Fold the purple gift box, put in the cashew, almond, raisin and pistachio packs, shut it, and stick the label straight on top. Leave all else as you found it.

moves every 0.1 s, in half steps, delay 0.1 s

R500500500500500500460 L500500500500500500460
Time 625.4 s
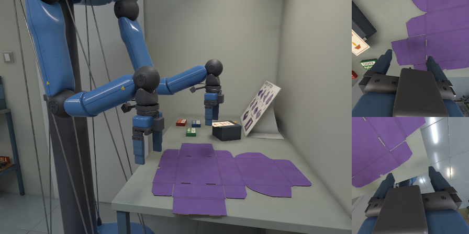C514 R479572420500600500458500409094e407536447 L539568505500600500458500409094e469532536

R509504479501498498460 L503514503497498500460
R526512446504498498460 L509536505493496502460
R535516425506498499460 L515550507491494505500
R539518418504496498473 L518554507489492504462
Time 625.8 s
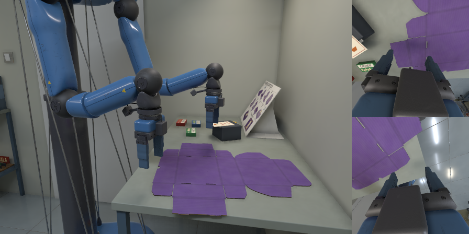C514 R482574412501600502459502409070e410535445 L540574505499600497460496408081e469532537

R537518419504496498500 L513540503492494504500
R536518421505498497500 L504516501
R536516421505498497500
R536516421503496497500
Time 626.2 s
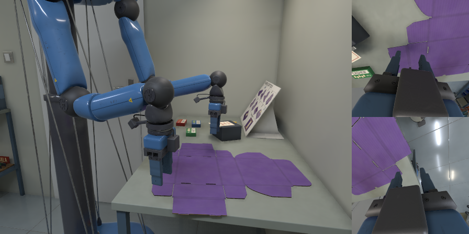C514 R490578395502600507462507408050e422532436 L543580506496600492464491407050e471532538

R525510441501496498500
R510504475
R503500497
hold
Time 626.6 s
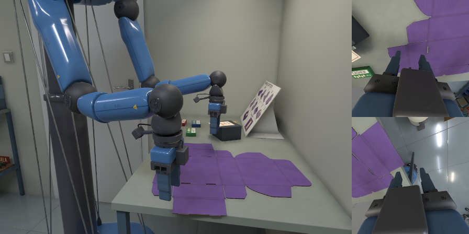C514 R495580384503600508464509407050e429528427 L543580506496600492463491407050e470532538

hold
hold
L500500500 B500499502
B499493511
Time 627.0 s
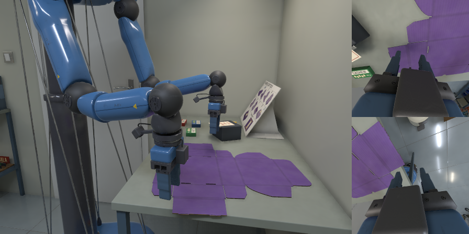C514 R495580385503600508464508407050e429528428 L543580506496600492464491407050e470532538

B497483528
B495473545
B495466556
B495462561
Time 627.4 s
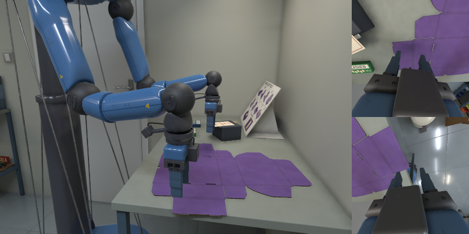C514 R502580388502600508473508404050e432528424 L538581514497600492473491404050e464532538

B495463560
B495468552
B496477539
B498488522
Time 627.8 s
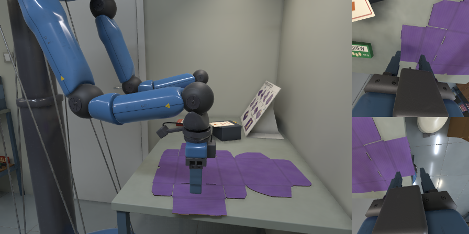C514 R513580392501600509490509401050e438528417 L526580522499600492490492401050e450532534

hold
hold
hold
hold
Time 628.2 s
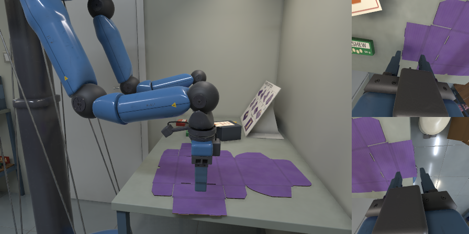C514 R515580394500600508492508401050e439528416 L525580524499600491492491401050e447532534

hold
hold
R498504499 L498504499 B500500500
R499516502e500518500 L499518502e500518500
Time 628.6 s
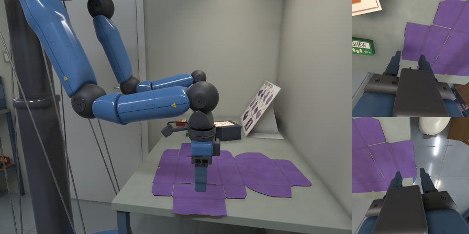C514 R514580394500600508492509401050e439528416 L525580524499600492492491401050e447532534

R500530503e500534500 L500532503e500534500
R502534501e500538500 L502534501e500538500
R501524498e500526500 L501524498e500526500
Re500512500 Le500512500
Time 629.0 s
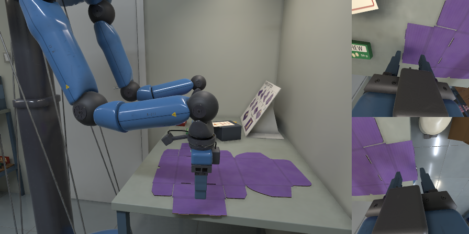C514 R515587394500600508492508401050e439534416 L525587524499600491492491401050e447537534

R498502499
L499498502
hold
hold
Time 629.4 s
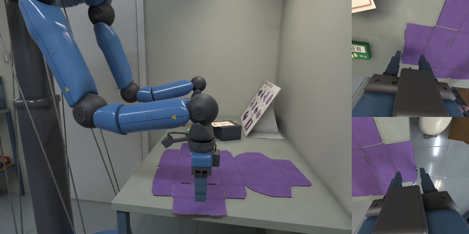C514 R515587394500600508492508401050e439535416 L525587524499600491492491401050e447539534

R501538506 L500540500
R500572510 L498574499
R498564509 L497564497
R499536504 L500536497
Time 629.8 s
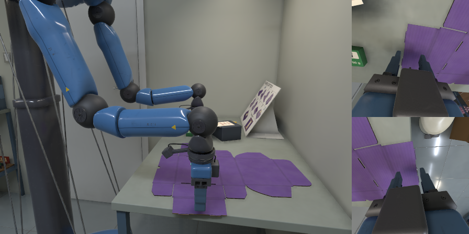C514 R515597395500600509492509401050e439535416 L525597524498600491492491401050e446539534

R500520503 L501520498
R499516502 L500514500
L500508500498500499500
hold
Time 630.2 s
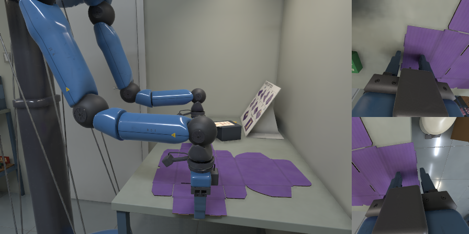C514 R515602396500600508492508401050e439535417 L525601524499600491492491401050e446539534

hold
hold
hold
R500500503 L498506499
R501498506 L498506496
